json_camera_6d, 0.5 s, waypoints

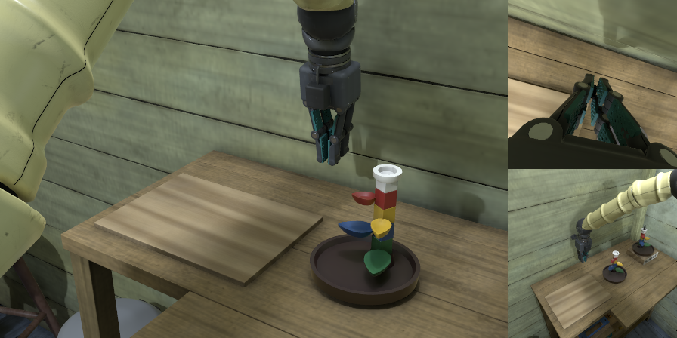R 128 -34 1046, 10 84 53, 82 23 -52, 8. Camera 1331, -2 -90 -43
{"arm": {"position": [0.128, -0.034, 1.046], "rotation": [0.562, -0.484, 0.671, 0.822, 0.232, -0.520], "gripper": 0.008}}

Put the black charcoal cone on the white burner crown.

{"arm": {"position": [0.164, -0.063, 0.879], "rotation": [0.563, -0.478, 0.674, 0.821, 0.232, -0.521], "gripper": 0.007}}
